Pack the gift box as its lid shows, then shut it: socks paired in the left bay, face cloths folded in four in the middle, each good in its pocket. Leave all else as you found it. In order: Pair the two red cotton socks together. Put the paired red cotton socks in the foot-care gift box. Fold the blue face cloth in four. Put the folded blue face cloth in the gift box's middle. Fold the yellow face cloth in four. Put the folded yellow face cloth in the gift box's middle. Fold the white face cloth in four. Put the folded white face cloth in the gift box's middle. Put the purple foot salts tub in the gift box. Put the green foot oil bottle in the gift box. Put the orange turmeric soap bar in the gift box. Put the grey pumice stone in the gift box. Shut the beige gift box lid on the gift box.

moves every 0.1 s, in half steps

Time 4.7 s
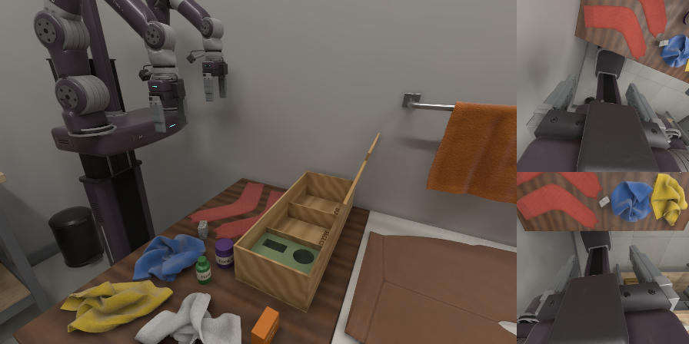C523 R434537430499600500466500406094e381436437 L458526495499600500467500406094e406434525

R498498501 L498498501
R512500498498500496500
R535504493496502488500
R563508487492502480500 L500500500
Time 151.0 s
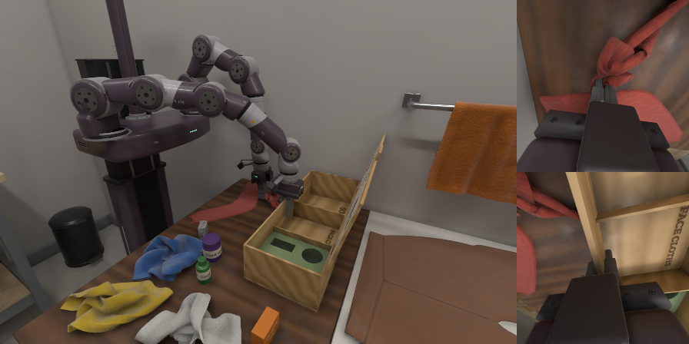C523 R520613430498600500587502450011e464516431 L501625478504600497456500410005e484499487

hold
L480506560
L486506589
R497498504500500500500 L506496499498500496500
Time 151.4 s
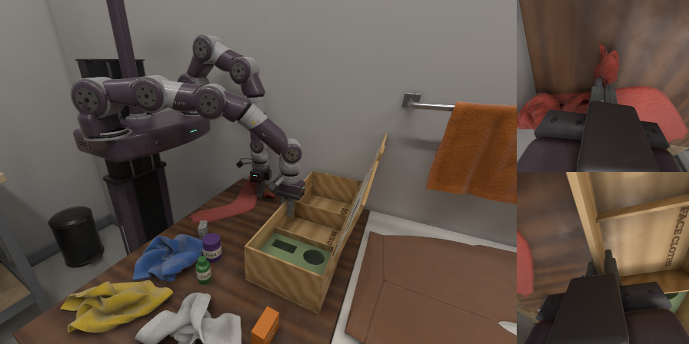C523 R521613429499600500587501450011e464517430 L499625483501600499458500409005e485499489

hold
hold
L496498500500500500500
hold
hold
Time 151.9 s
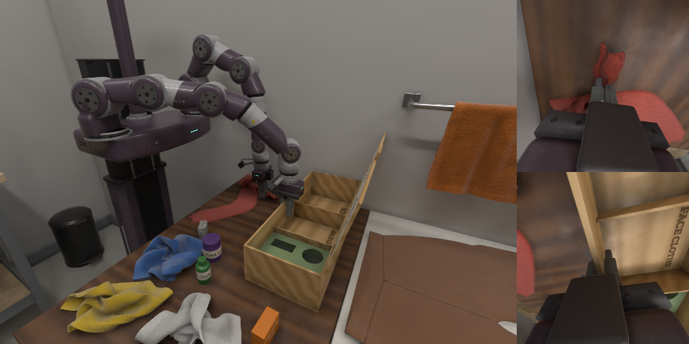C523 R521613430499600500587501450011e464516430 L501625480503600498457500410005e484499488

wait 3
R496494500
R494494497
R492492493
R490492489
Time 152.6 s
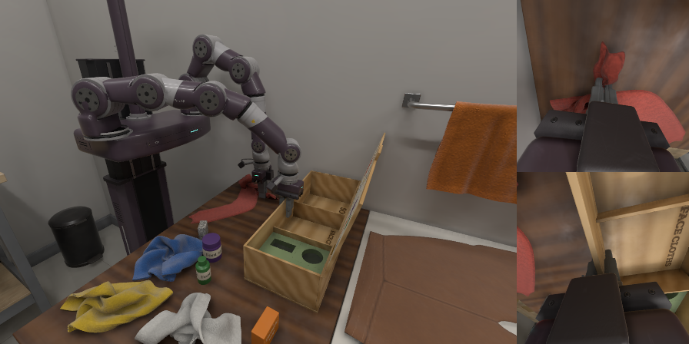C523 R520613429498600500587501451011e464516430 L501625481503600498456499410005e484499488

R492494489499500498500
R493494488
R494492489
R496492493
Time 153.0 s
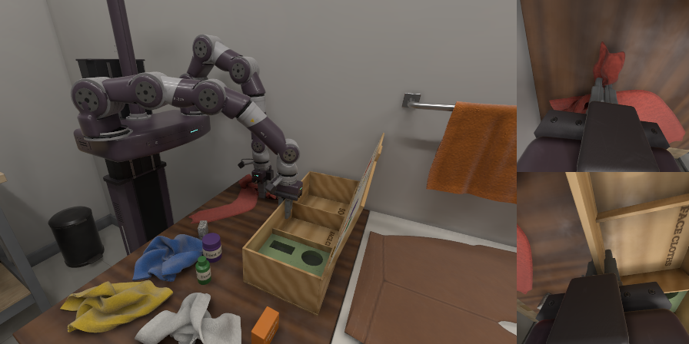C523 R519613427498600500587501451011e464514429 L501625481503600498456499410005e484499488

hold
hold
hold
R498494496501502497524
hold
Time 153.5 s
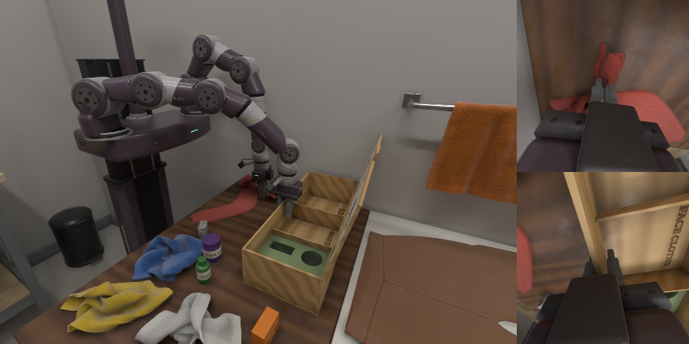C523 R519612427499600500587501451032e464514429 L501625481503600498456499410005e484499488

hold
hold
hold
hold
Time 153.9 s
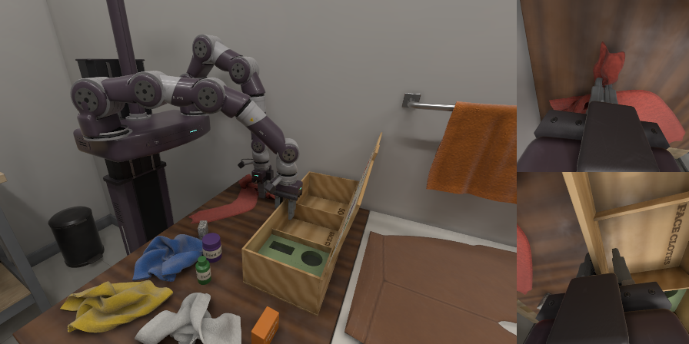C523 R519612427499600500587501451035e464513429 L501625480503600498456500410005e484499488

hold
hold
R497486499 L497482499
R497472499500502500500 L500466500
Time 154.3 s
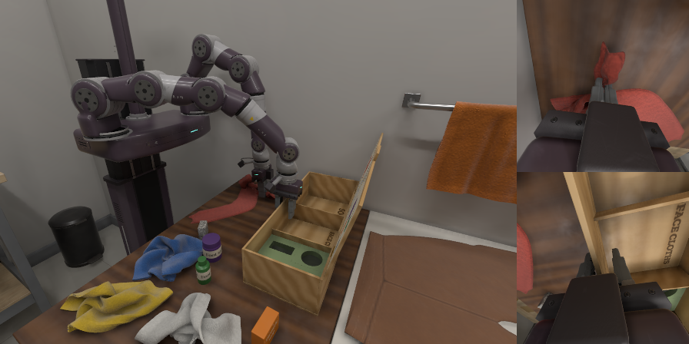C523 R519611427499600500587501450035e464513429 L501623480503600498456499410005e484498488

R497456499e500488500 L500448500501498502500e503452501
R497448499499504498500e491494500 L499438503502498504500e499444503
R495446498 L499432503502498504500
R491448496499504498500 L498432501502498504500
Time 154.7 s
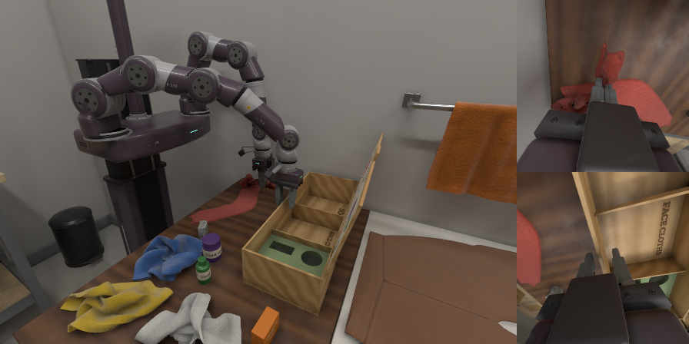C523 R519601427500600500586500448035e461507429 L502610481502600498457499410005e482487490

R486452491 L501430497502498504500
R484458486502504499500 L500432496
R478464480505504497500 L502432495504500503500
R469470476509506495500 L503432492
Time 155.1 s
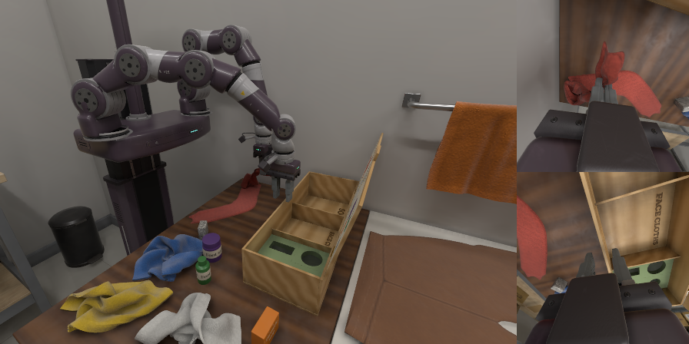C523 R515593424502600502584499446035e458497427 L502596480500600500458500409005e477475491

R462476470508506494500 L503432489
R460480467508506494500 L502434487500500500500
R457482466510506493500 L502434487
R456482464511506494500 L504434486
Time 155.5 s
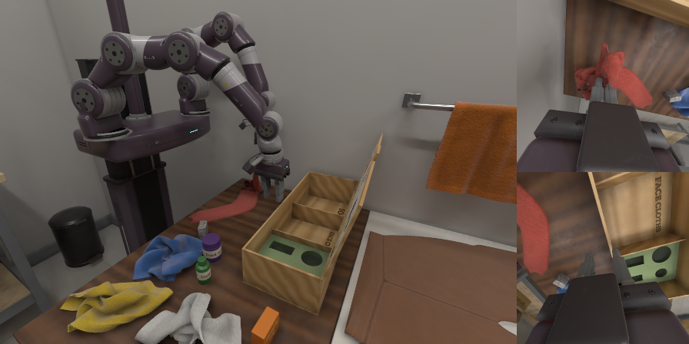C523 R507589417508599509581499442035e453487421 L504582478500600500458500409005e471466493

R456482464509506495500 L502434487
R459482465509506495500 L502434487
R459482465510506493500 L503436489
R457482466510506493500 L503436489
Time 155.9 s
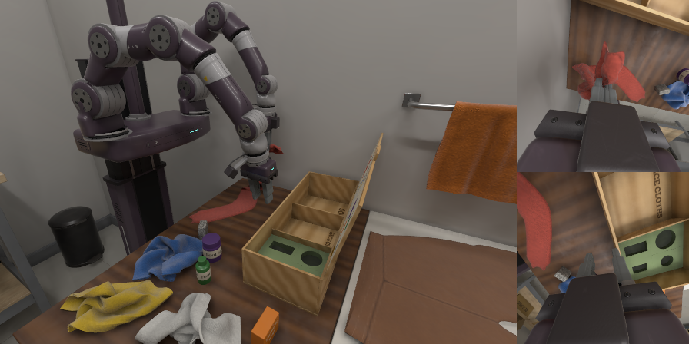C523 R499586409513598515579499438035e446480415 L505569475500600500458500409005e465458495

R455482470508506494500 L502436487
R453482475511506494500 L500434487
R449482480515502490500 L497434486
R446480483521496484500 L494434485
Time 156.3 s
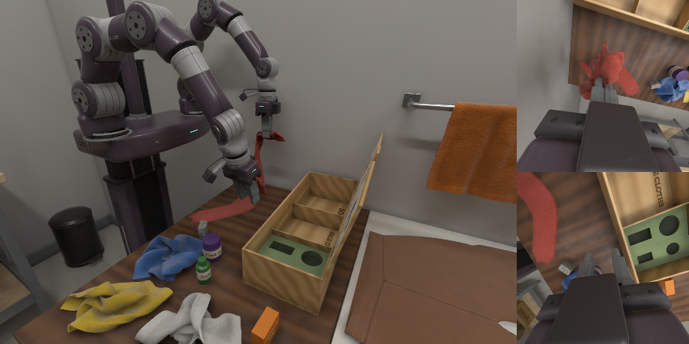C523 R489582404520595524577500436035e438475409 L505555472500600500458500409005e460452497

R443480489526494482500 L492436484e480470506
R441480495526494482500 L490436485
R444478498526494480500 L488438486
R443480498526494480500 L488440486
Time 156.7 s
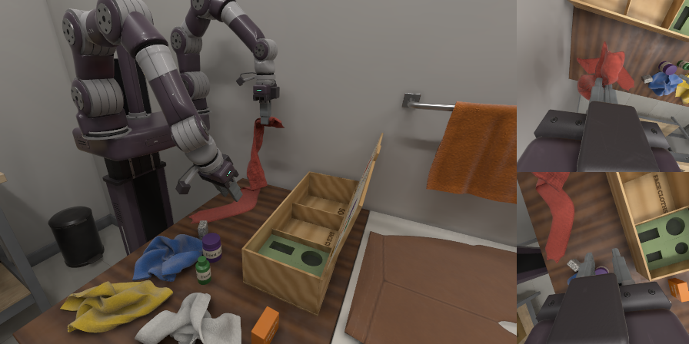C523 R477578403532585542579500439035e427473402 L503542469500600500458500409005e454447499

R443478498526494480500 L488438486
R443478498524494481500 L490438485
R454482499519494485500 L491450487
R467488502515496490500 L494468492
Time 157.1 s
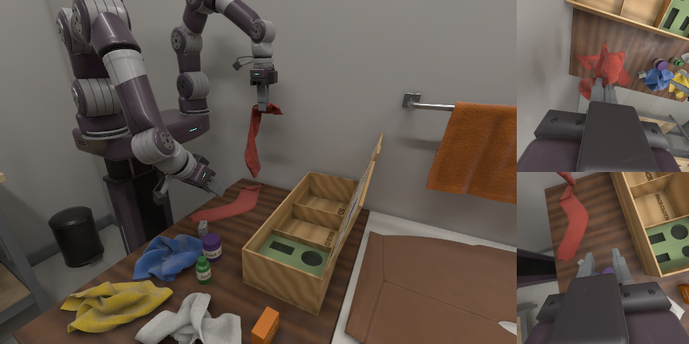C523 R467574403540573556581499442035e419473396 L501530465501600500458500409005e450442500

R483494502 L496486497
hold
hold
hold
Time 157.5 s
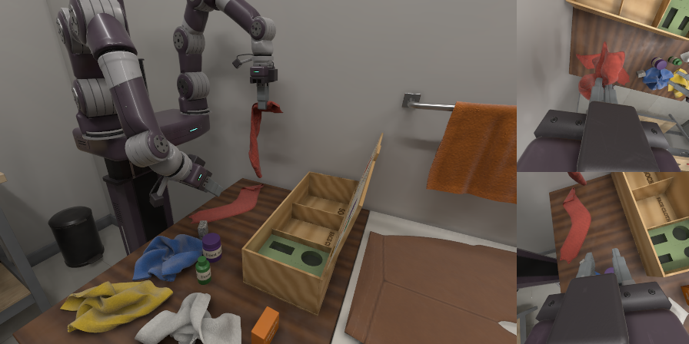C523 R466574403541571557582500442035e418474395 L501530465500600500458500409005e450440500

hold
hold
hold
Le503496501
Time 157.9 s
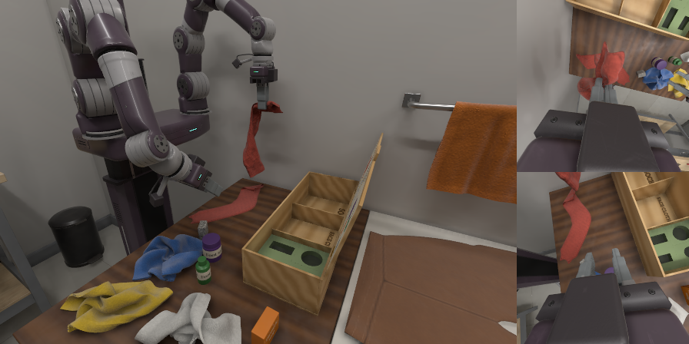C523 R466574403541571557582500442035e418474395 L501530465500600500458500409005e450440500

hold
hold
hold
hold
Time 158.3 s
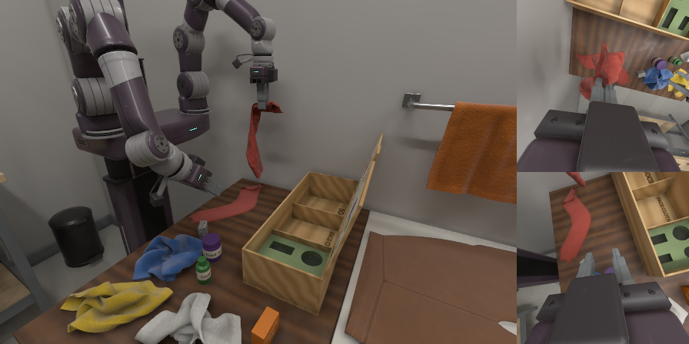C523 R466574403541571557582500442035e418474395 L501530465500600500458500409005e451440500

hold
hold
hold
hold
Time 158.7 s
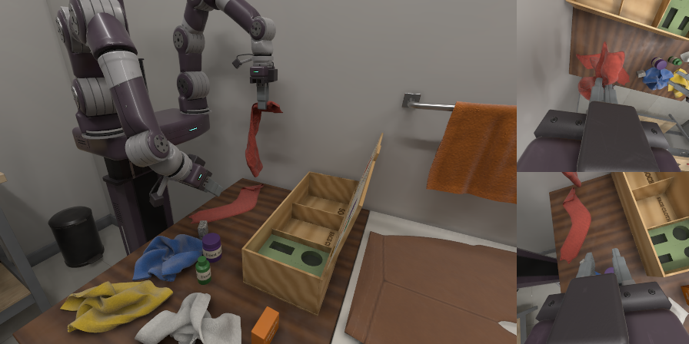C523 R466574403541571557582500442035e418474395 L501530465500600500458500409005e451440500

hold
hold
hold
hold
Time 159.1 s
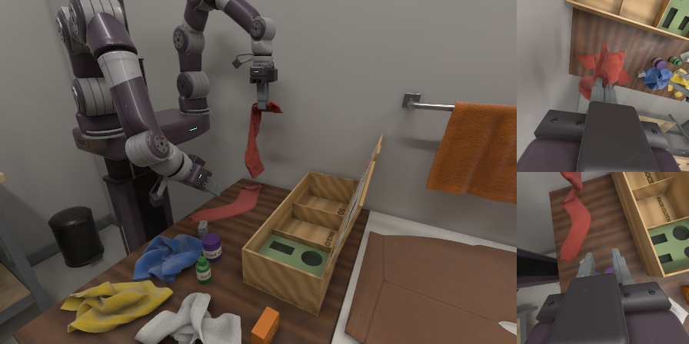C523 R466574403541571557582500442035e418474395 L501530465500600500458500409005e451440500

hold
hold
hold
hold
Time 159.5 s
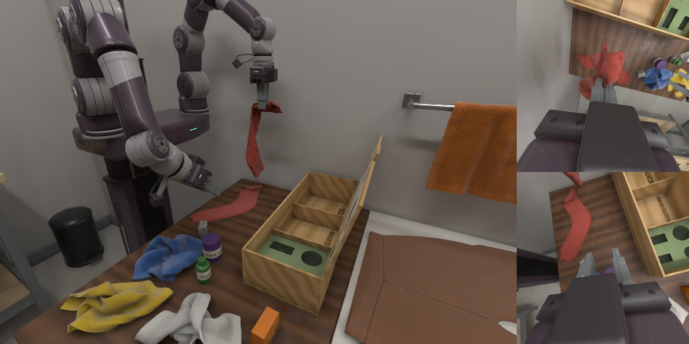C523 R466574403541571557582500442035e418474395 L501530465500600500458500409005e451440500

hold
hold
hold
hold
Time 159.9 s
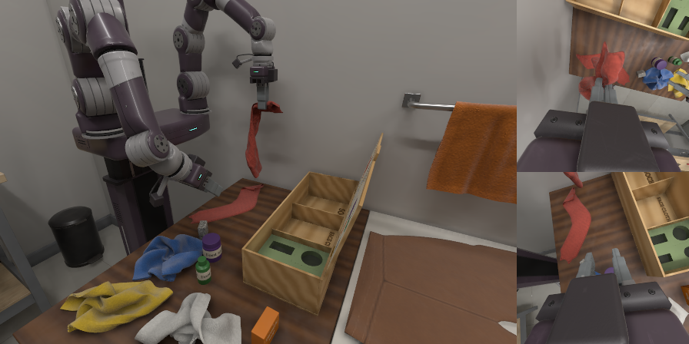C523 R466574403541571557582500442035e418474395 L501530465500600500458500409005e451440500

hold
hold
hold
hold
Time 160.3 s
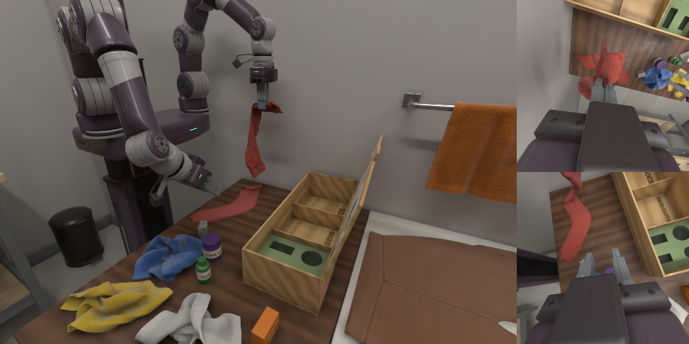C523 R466574403541571557582500442035e418474395 L501530465500600500458500409005e451440500

hold
hold
hold
hold
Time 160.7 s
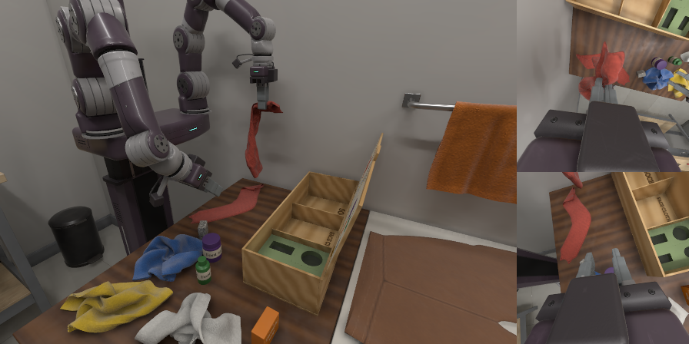C523 R466574403541571557582500442035e418474395 L501530465500600500458500409005e451440500

hold
hold
hold
hold
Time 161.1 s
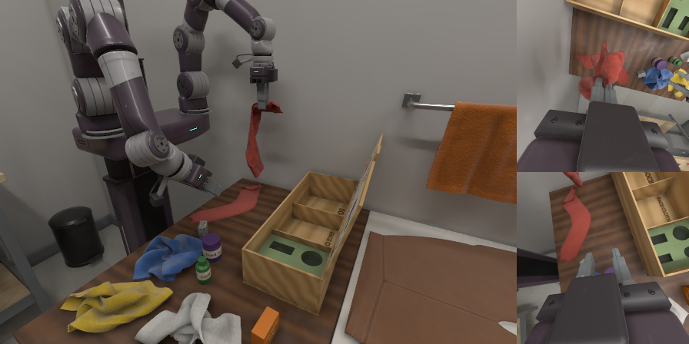C523 R466574403541571557582500442035e418474395 L501530465500600500458500409005e451440500

hold
hold
hold
hold
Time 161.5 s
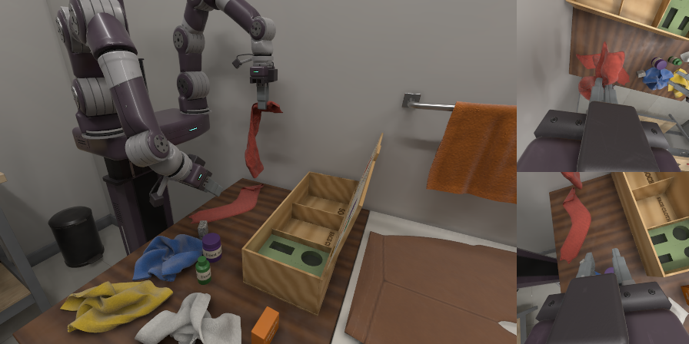C523 R466574403541571557582500442035e418474395 L501530465500600500458500409005e451440500

hold
R497500499499502503500 L501500506500492500500
R495500498499506503500 L503502510500484500500
R494500497498510505500 L504504512498478501500
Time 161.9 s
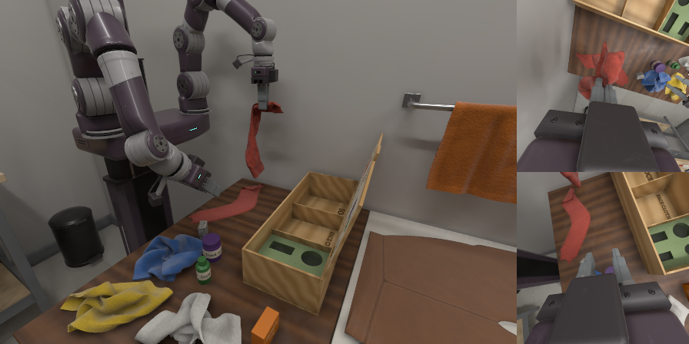C523 R465574402541572556580501440035e418473395 L502530466500600500464500407005e451440500

R493500495497512506500 L503504514500476500500
R493502495497514506500 L504506516500474500500
R494502497497514506500 L506506515500472500500
R494502497497514508500 L506506515500472500500
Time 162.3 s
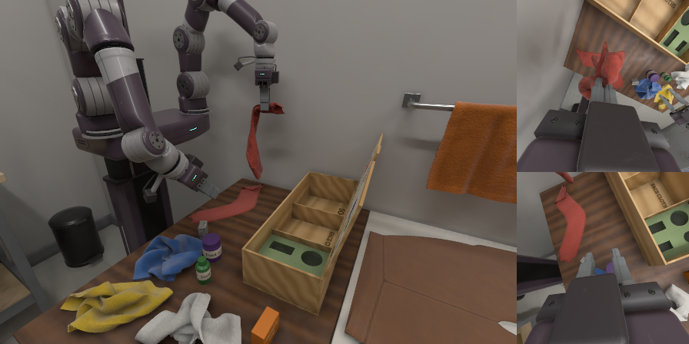C523 R464575401543575550574503432035e416472396 L503532469500600500483500401005e452440501

R493502495497512508500 L506506515499472498500
R493502495497514506500 L506506515499470498500
R493500495495514507500 L504506516500470500500
R493502495497514508500 L504506516500472500500
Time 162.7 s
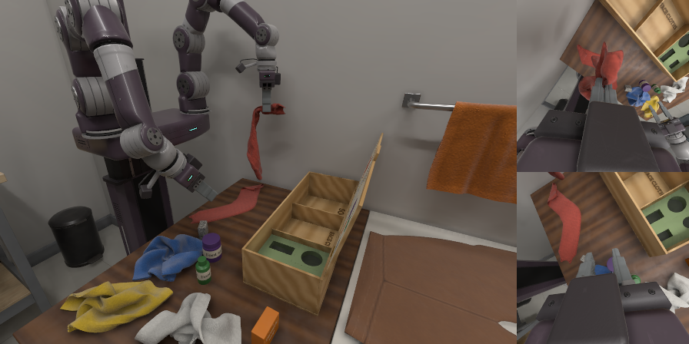C523 R463575400543579544566506425035e415470398 L505533472500600500504500400005e452440501

R495502494497512508500 L506506515500472500500
R493502495497512506500 L505504513500472500500
R493500495497514506500 L505506513500474500500
R493500495497514506500 L504506516500474500500
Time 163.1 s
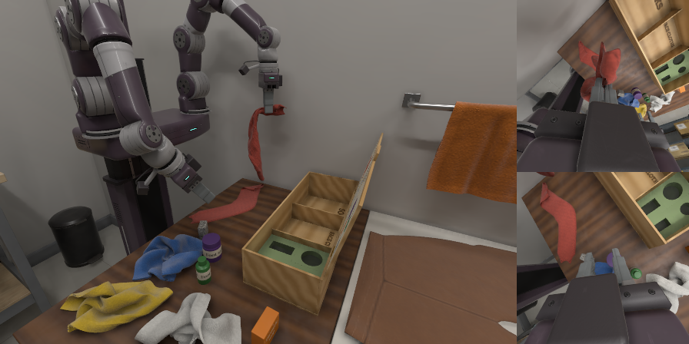C523 R462576398543582538558507419035e414468399 L506535475500600500523500403005e453441502

R492500497497512508500 L504506516500472500500
R492502497497512508500 L506506515500470500500
R493502495497514508500 L505508513499470498500
R493502495497514506500 L505508513499472498500
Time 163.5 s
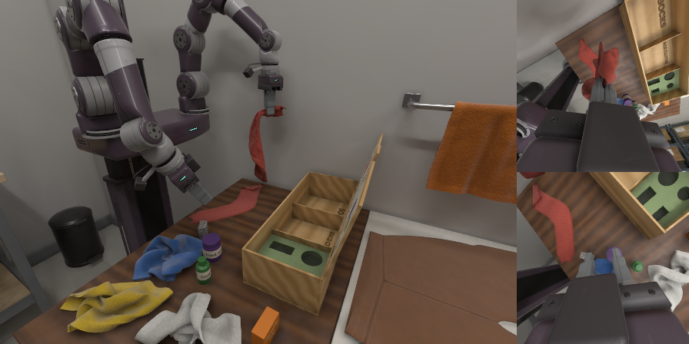C523 R461577397542585533550509414035e414467401 L507537477500600500543500410005e455441502

R493502495497512506500 L502506512500474500500
R491502496497514506500 L502506512500472500500
R491502496496514509500 L504508512500472500500
R491502496496514509500 L505510513500472500500
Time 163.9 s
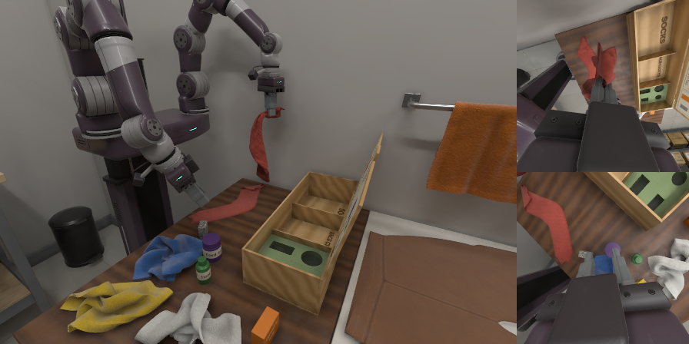C523 R459577396540588526541509409035e413465402 L508539480500600500561500420005e456442502

R493500495497512506500 L505510513500474500500
R491500496497514506500 L503512514500474500500
R490502494496516509500 L502512512500476500500
R490502494497516508500 L502512512499476498500
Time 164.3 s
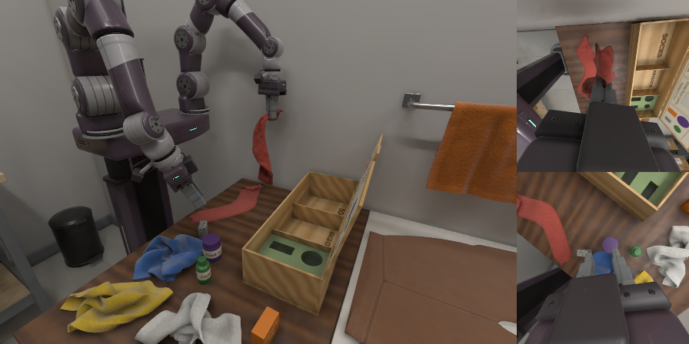C523 R458578394537591520530509405035e413464403 L510541482500600500574500433005e458442503

R490502494497514508500 L502512512499476498500
R490502494497514508500 L502512512500476500500
R490502494496516509500 L504514512500476500500
R492502493495516507500 L503514510500476500500
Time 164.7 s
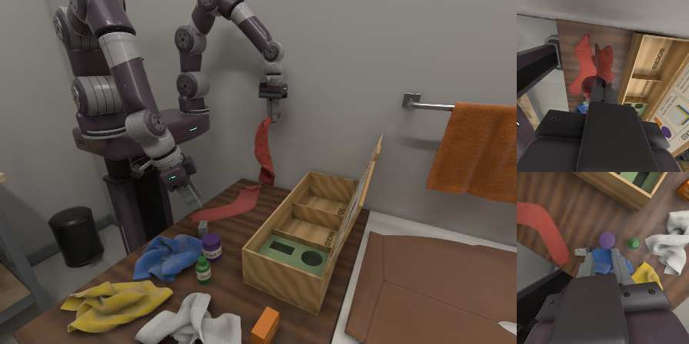C523 R456579393534593514519508402035e414463404 L511545484500600500585500447005e459443503

R491502496496516509500 L501514511500474500500
R488502495497516508500 L501514511500476500500
R490500494497514506500 L501514511500478500500
R490502494497514506500 L501514511499476498500
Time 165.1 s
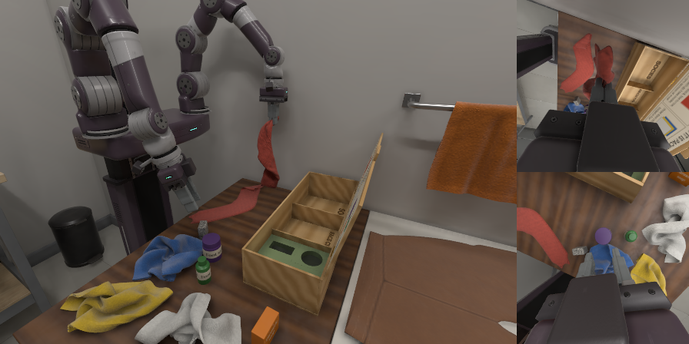C523 R454579391530595508507506400035e415461405 L511548486500600500593500462005e461445503

R491502496496514509500 L501516511499474498500
R489502497496514509500 L503516510500474500500e517502498
R490500494497514508500 L503516510500476500500
R490502494497516508500 L503514510500476500500
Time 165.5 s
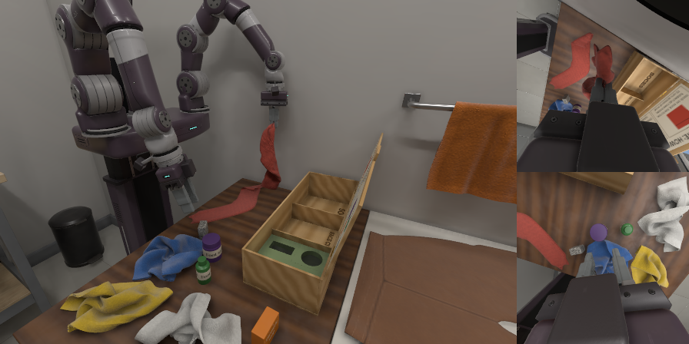C523 R452580390524597503497504400035e418460404 L512552488500600500598500480005e464445503

R488504495497516508500 L500516509500476500500
R489502497495514507500 L502514508499476498500
R491500496495514507500 L500512509499478498500
R492500497497512506500 L500510509500482500500
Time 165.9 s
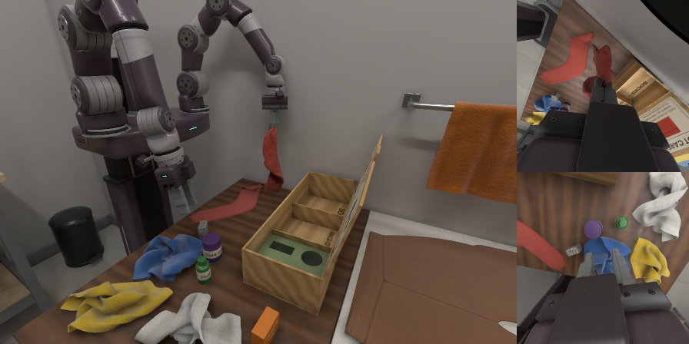C523 R451581389519598498487501401035e421459404 L513555490500600499600500495005e466447503

R492500497500508504500 L501506506500488500500
L499502503500494500500
hold
hold
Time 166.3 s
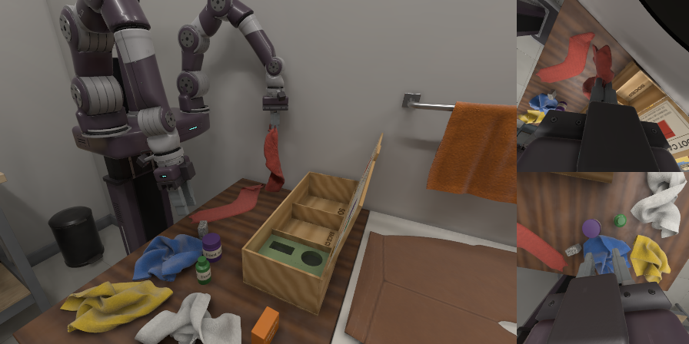C523 R450581388517598498483501401035e422458403 L513556490500600500600500500005e467447503

hold
hold
hold
hold
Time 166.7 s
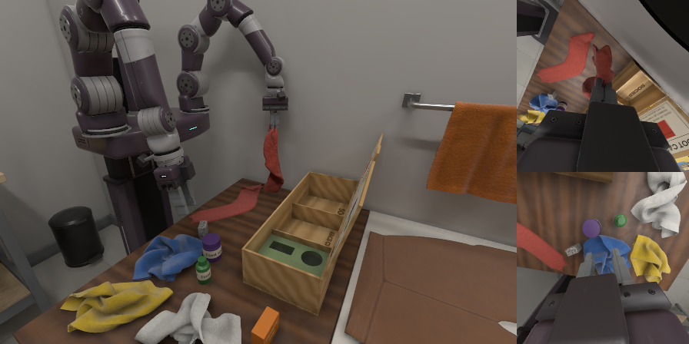C523 R450581388517598498483501401035e422458403 L513556490500600500600500500005e467447503

hold
hold
L498500501500498500500
hold
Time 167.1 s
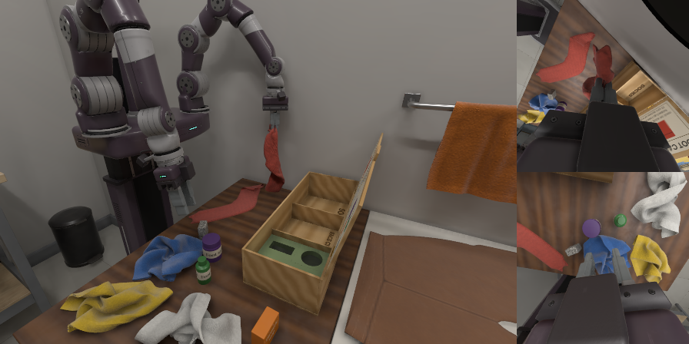C523 R450581388517598498483501401035e422458403 L513556490500600500600500501005e467447503

L498498501
hold
hold
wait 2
L501508497
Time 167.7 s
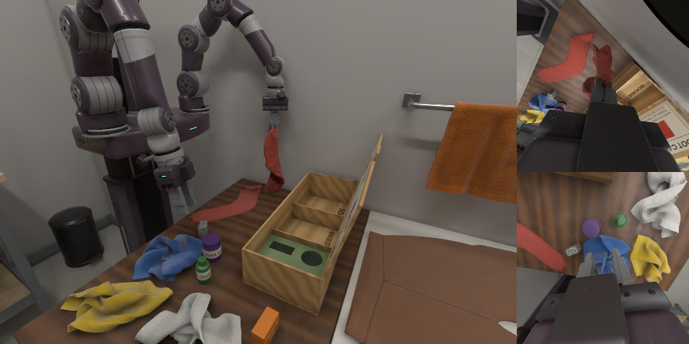C523 R450581388517598498483501401035e422458403 L513556490500600500600500501005e467447503

L501520493
L502532487
L505536484
L504538478500496500500
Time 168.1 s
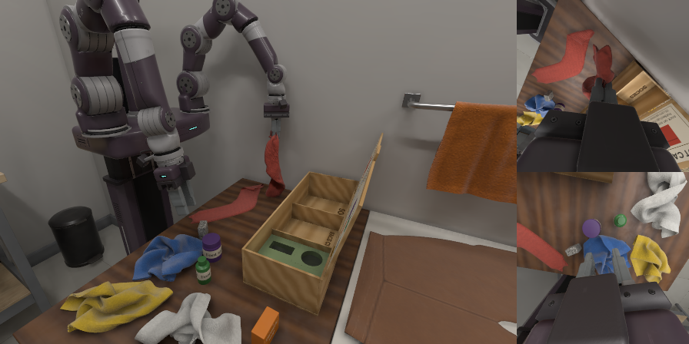C523 R450581388517598498483501401035e422458403 L514563487500600500600500501005e472451501

L499536473499492498500
L494532467499488498500
L492528463499486498500
L489526463500484500500
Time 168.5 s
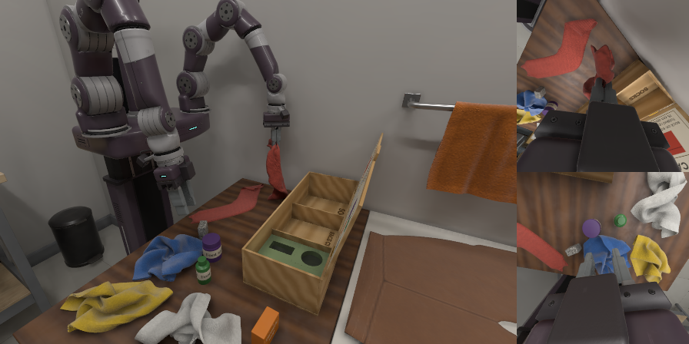C523 R450581388517598498483501401035e422458403 L513570480500600501600500510005e475455496

L490526464498484501500
L490526464497486499500
L489526463497486499500
L489526463500484500500
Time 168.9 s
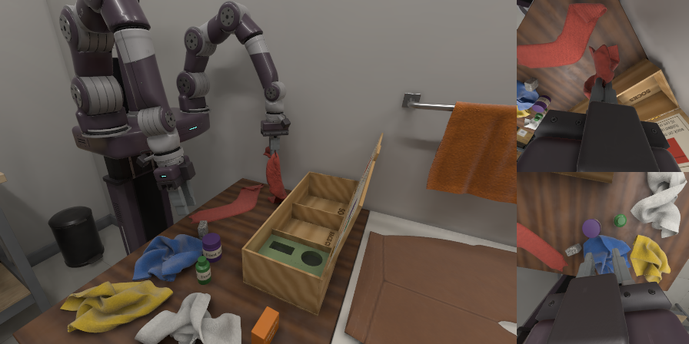C523 R450581388517598498483501401035e422458403 L512576472500600500598500520005e477459490

L491524462500484500500
L489526463500484500500
L490526464497484499500
L490526464497484499500
